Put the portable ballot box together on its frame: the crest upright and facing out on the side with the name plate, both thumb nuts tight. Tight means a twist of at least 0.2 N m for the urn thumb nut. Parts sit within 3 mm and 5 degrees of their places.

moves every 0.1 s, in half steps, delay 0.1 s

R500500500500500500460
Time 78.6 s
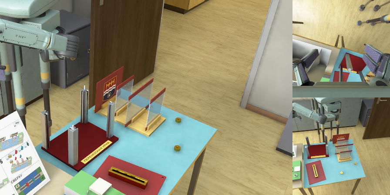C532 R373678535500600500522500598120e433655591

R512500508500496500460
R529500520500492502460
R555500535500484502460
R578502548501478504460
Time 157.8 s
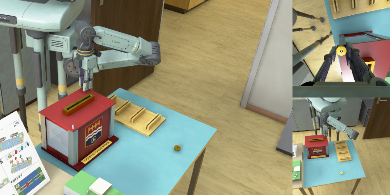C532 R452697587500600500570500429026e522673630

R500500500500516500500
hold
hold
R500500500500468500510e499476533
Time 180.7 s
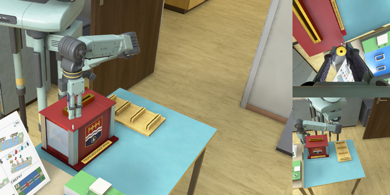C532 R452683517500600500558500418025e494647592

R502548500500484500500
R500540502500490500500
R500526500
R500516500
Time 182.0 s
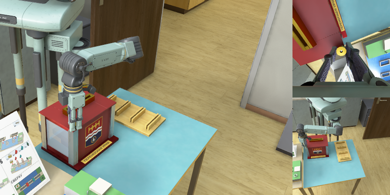C532 R452696517500600500551500414025e498652592

R500500498500600500500
R500500498498606500500
R500500498500608500500e508538482
R500500498500610500500
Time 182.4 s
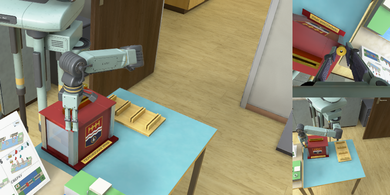C532 R452696516500600500477500403025e500659589

R500502498500606500500
R500502498500606500500
R500502498500610500500e501510496
R498502498500608500500
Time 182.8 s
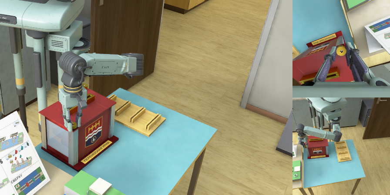C532 R452696516500600500413500451025e501666585

R498502498500606500500e498494502
R498502498500608500500
R498502498500606500500e500498502
R498502500500608500500e498494502
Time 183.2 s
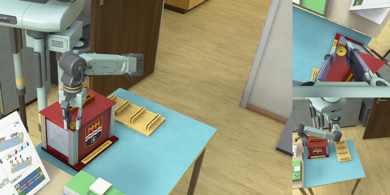C532 R452696516500600500404500529025e501666585

R498502500500610500500e500500500
R498502500500608500500e498494500
R498502500500608500500
R498502500500606500500e500498500
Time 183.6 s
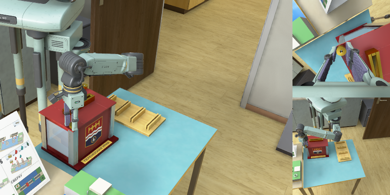C532 R452696516500600500457500590025e501665585

R498502500500608500500
R498502500500610498500e500498502
R500502500500608500500e499494504
R500502500500606500500e500502500
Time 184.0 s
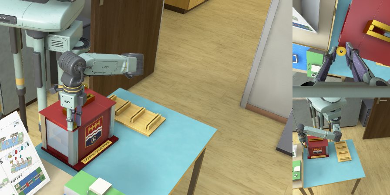C532 R452696517500600500537500593025e501666585

R500502500500608500500e500498502
R500502500500608500500
R500502500500608500500e500498502
R500502500500606500500
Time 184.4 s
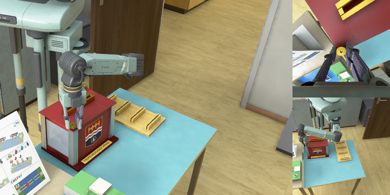C532 R452696517500600500589500545025e502666585

R500502500500604500500e503514493
R500502500500594500500
R500502500500576500500
R500502500500544500500
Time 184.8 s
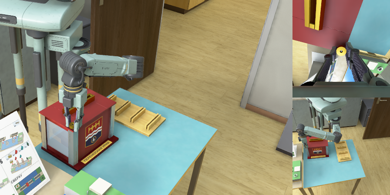C532 R452696517500600500593500462025e502668584

R500502500500514500500
hold
hold
R500502500500468500510
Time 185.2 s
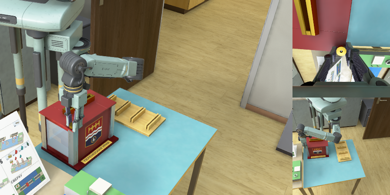C532 R452696517500600500587500451025e502670583

R500502498500434500500
R500502498500410500500
R500498500500396500500
R500498500500394500500
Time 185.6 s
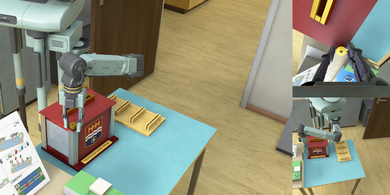C532 R452696516500600500600500502036e502667585

R500498500500394500500
R500500500500394500500
R502500500500392500500
R500500498500394500500e494482510
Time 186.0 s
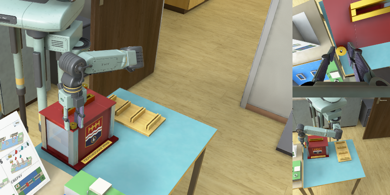C532 R452696516500600500574500567036e501660588

R500500498498392500500e497492505
R500500500500392500500e500500500
R500498500500394500500e500500500
R500500500500392500500e502502500
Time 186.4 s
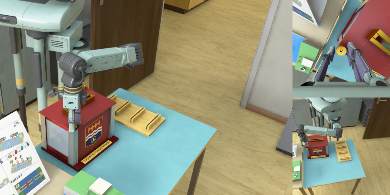C532 R452696516500600500492500600036e500657590

R500500500500390500500e500500502
R500500500500390500500e500502500
R502500500500394500500e500500502
R502500500500392500500e502500500
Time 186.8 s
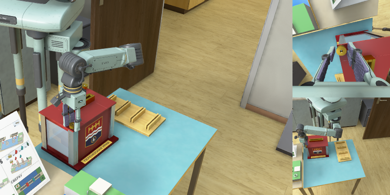C532 R452696516500600500428500570036e500657589

R500498500500392500500e500498502
R498500500500392500500e500502500
R500500502500392500500e500500502
R500500500500392500500e502502500
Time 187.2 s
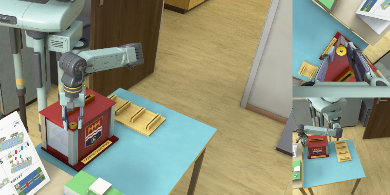C532 R452696516500600500400500495036e500657590

R500500500500394500500e500498500
R500500500500390500500e500500500
R500500502500392500500e500498502
R500500500500394500500e500502500
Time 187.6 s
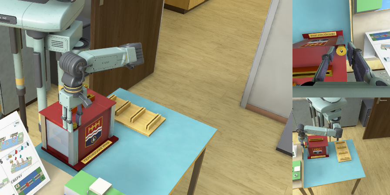C532 R452696516500600500444500417036e500657590

R500500500500392500500e498498500
R498500500500392500500
R498498500500394500500e498494502
R500498500500406500500e502502498
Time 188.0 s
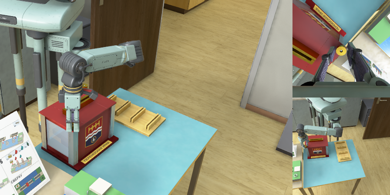C532 R452696516500600500522500403036e499655591

R502502500500428500487
R500500500500486500500
R500498500500548500500
R500500500500584500500
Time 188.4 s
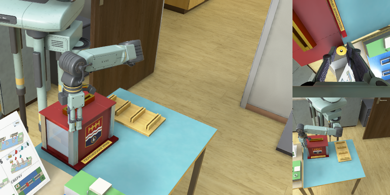C532 R452696516500600500550500413028e499655591

R500502500500602500500e508536482
R500502500500608500500
R502502500500608500494
R502502500500608500500e504534483
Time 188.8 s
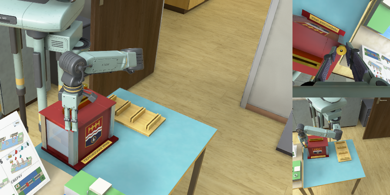C532 R452696517500600500476500403027e501661588

R502502500500610500500e502520489
R500502500500606500500e502504498
R500502500500606500500e502504498
R500502500500608500500e500496502
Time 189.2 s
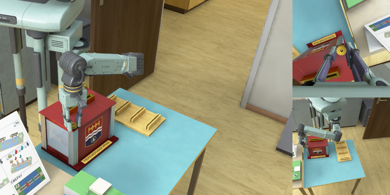C532 R452696516500600500413500451026e502666586

R500502500500610500500
R500502500500608500500e498496500
R500502500500608500500
R500502500500606500500e500500500
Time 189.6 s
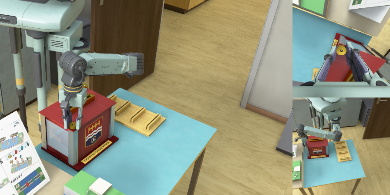C532 R452696516500600500405500531026e501665586

R500502500500610500500e498496498
R500502500500610498500e500502498
R500502500500610500500e500500500
R500502500500610500500
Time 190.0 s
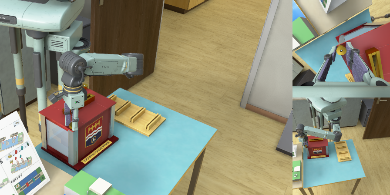C532 R452696516500600500459500591026e501666585

R500502500500606498500e498494502
R500502500500608500500
R500502500500610500500e500498502
R500502500500610500500e500496502
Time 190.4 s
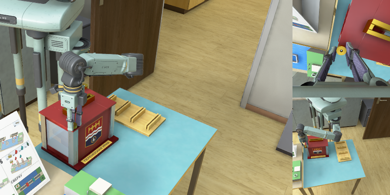C532 R452696516500600500538500592026e501666585

R500502500500610500500e502504500
R500502500500608500500e500498500
R500502500500608500500
R500502500500606498500e500504498
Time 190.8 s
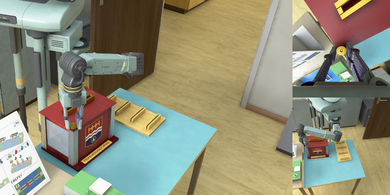C532 R452696516500600500590500543026e501665585

R500502500500606500500e500500502
R500502500500594500500
R500502500500578500500
R500502500500544500500
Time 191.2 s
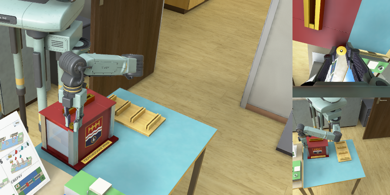C532 R452696516500600500592500461026e502667585

R500502500500516500500
R500502500500502500500
hold
R500502500500494500510
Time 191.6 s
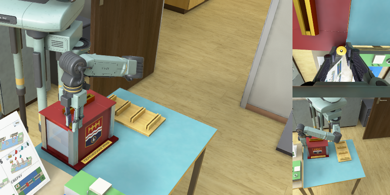C532 R452696516500600500586500449026e502668584

R500502498500468500509
R500502498500436500500
R500500500500412500500
R500498500500398500500
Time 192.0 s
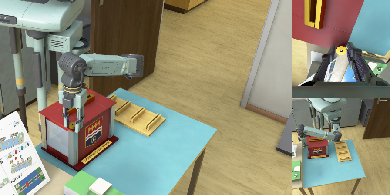C532 R452696516500600500596500471036e501667585

R500498500500392500500
R500500500500392500500e494462520
R502500500500392500500
R500500500498390500500e496480511
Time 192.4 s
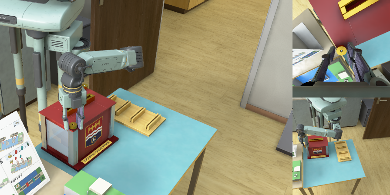C532 R452696516500600500581499558036e500660588

R500500500498394500500e499494504
R502500500500392500500e500500500
R500498500500394500500e500500500
R500500500500392500500e500502500
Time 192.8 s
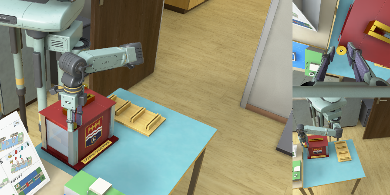C532 R452696516500600500523500597036e500657590

R500500500500392500500e500500502
R500500500500392500500e502502500
R500500500500394500500e500498502
R500502500498392500500e500500502
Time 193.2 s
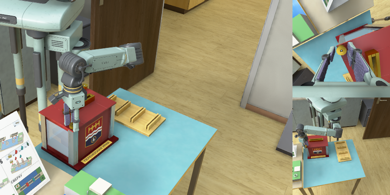C532 R452696516500600500436500577036e500657590

R500500500498390500500e500500502
R500500500500390500500e503510495
R500500500500390500500
R500500500500392500500e502502500
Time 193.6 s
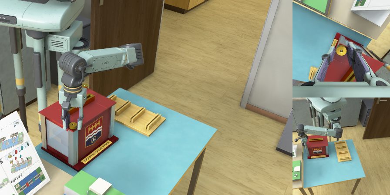C532 R452696516500600500400500504036e500657590

R500498502500394500500e500502500
R500502500500390500500e502506498
R500500500500392500500e500498502
R500500500500394500500e502502500
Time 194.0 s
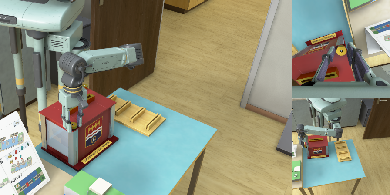C532 R452696516500600500422500437036e500657590

R500500500500392500500e498498502
R500500500500390500500e500502500
R500498500500392500500e498496502
R500500500500394500500
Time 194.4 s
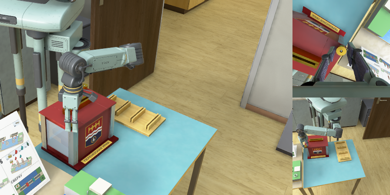C532 R452696516500600500493500400036e500657590

R500500500500404500500
R498500500500430500487
R500500500500488500500
R502500500500548500500e510522492
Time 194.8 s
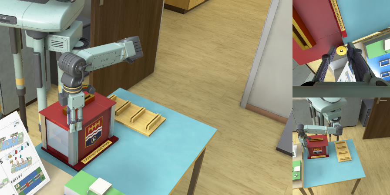C532 R452696516500600500558500419033e498652592

R500500500500586500500
R502500500500602500500
R502500500500608500500
R502500500500608500494
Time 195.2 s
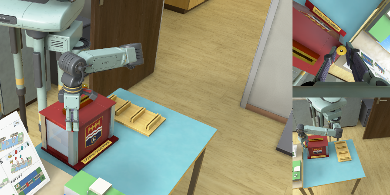C532 R452696517500600500497500400027e500657590

R502500498500606500500e508538482
R502500498500608500500
R502502498500610500500
R502502498500610500500e500506498
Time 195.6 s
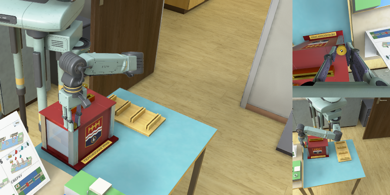C532 R452696517500600500432500426026e501665586

R502502498500608500500
R500502498500608500500e500498502
R500502498500608500500
R500502498500608500500e500496502
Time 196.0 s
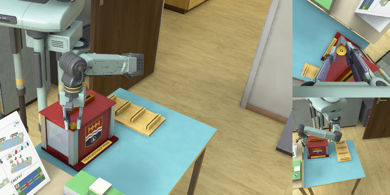C532 R452696516500600500400500501026e502666585

R500502498500608500500e499492504
R500502498500608500500
R500502500500610500500e500500500
R500502500500610500500
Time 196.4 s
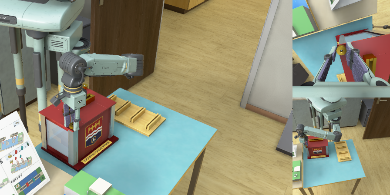C532 R452696516500600500440500580026e502667585

R500502500500610500500e498494502
R500502500500610500500
R500502500500608500500e500498500
R500502500500608500500e500494502
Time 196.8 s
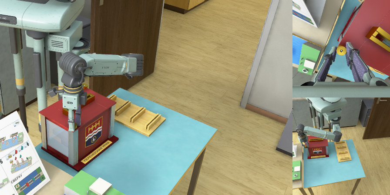C532 R452696516500600500519500598026e501666585

R500502500500606500500e500502498
R500502500500606500500e498496500
R500502500500608500500
R500502500500610498500e500498502
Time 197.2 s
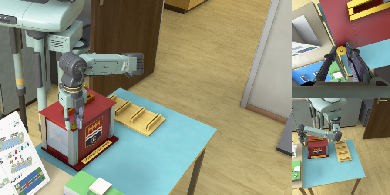C532 R452696516500600500585500553026e501665586

R502502500500606498500
R502502500500604500500e503514495
R502502500500596500500
R502502500500578498500
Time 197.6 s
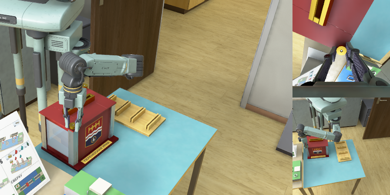C532 R452696516500600500599500486026e502667585

R502502500500544498500
R502502500500516500500
hold
hold
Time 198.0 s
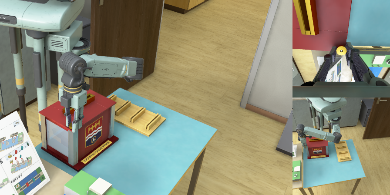C532 R452696516500600500587500450026e502670584

R500500500500500500500
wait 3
R502500500500466500510
R502502500500432500509
R502502498500410500500
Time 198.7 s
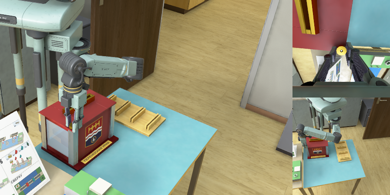C532 R452696516500600500588500452026e502669584

R500500500500400500500
R500498500500392500500
R500498500500392500500
R500500498500394500500
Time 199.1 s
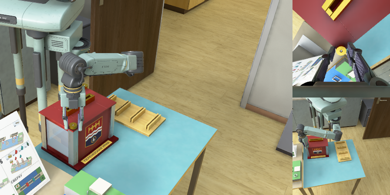C532 R452696516500600500598500521035e501663587

R500500500500392500500
R500500500500390500500e496480511
R500498500498392500500e499490506
R500500500498392500500e500500502
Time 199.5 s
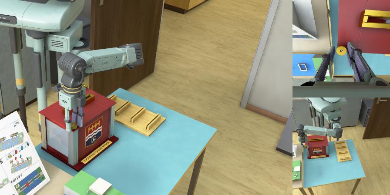C532 R452696516500600500542500591035e500657589

R500500500500392500500e500500500
R500500500500390500500e500502498
R500500500500392500500e500498502
R500500500500392500500e500502500
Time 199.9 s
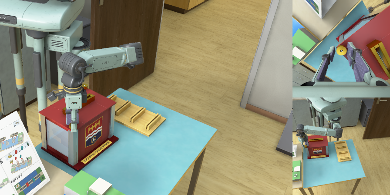C532 R452696516500600500472500596035e500657590

R502498500500390500500e500500502
R500500500500394500500e503508497
R500500500500392500500e502500502
R500500500500392500500e502504500
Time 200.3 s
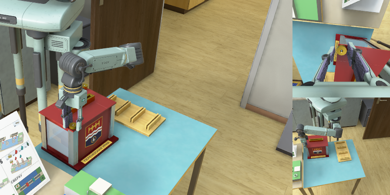C532 R452696516500600500406500535035e500657589

R500500502500390500500e501498504
R500500500500392500500e502504502
R500500500500394500500e498496502
R500500500500392500500e500502500
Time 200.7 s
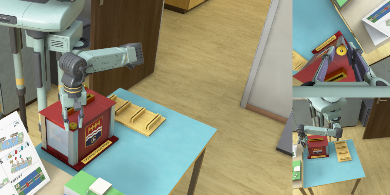C532 R452696516500600500411500455035e500657590

R500498500500390500500e500498502
R500500500500392500500e502502498
R500500500500392500500e498496502
R498500500500394500500e498496502
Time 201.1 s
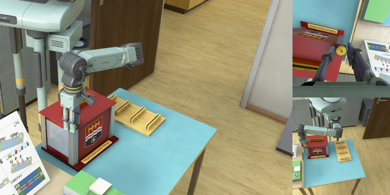C532 R452696516500600500472500404035e500657590

R500500500500396500500e498496500
R500500500500404500500
R500500500500428500487
R498498500500488500500
